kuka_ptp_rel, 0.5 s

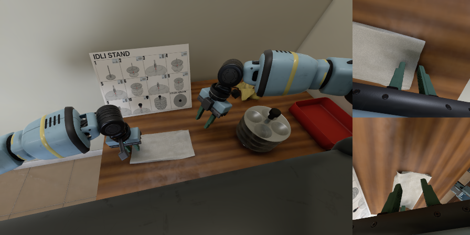R joints 109 49 -102 106 103 -66 -62, 446 -179 113, -13 31 -94, -91 -41 -1, 41. L joints 86 34 -89 107 68 -80 69, 427 115 22, 0 -7 -100, 7 100 -7, 27. Torso joints 455. Base. Camera 156 -14 562, 58 -12 -80, -20 -98 0

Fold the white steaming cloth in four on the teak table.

L: PTP_REL {A1 -0.54, A2 -0.27, A3 -0.23, A4 -0.50, A5 -0.58, A6 0.44, A7 -0.08}
